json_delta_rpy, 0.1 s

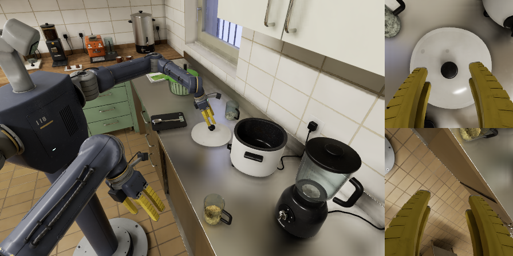R 538 -178 232, 34 4 -94, 93 -18 33, 63. L 592 505 111, 39 12 -91, 30 -95 0, 68. Camera 759 -474 802, -22 76 -61, 96 28 0

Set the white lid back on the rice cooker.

{"left": {"position": {"x": 2.8, "y": 1.0, "z": -6.2}, "rotation": {"roll": 0.5, "pitch": 0.1, "yaw": 0.0}, "grip": 0.57}}
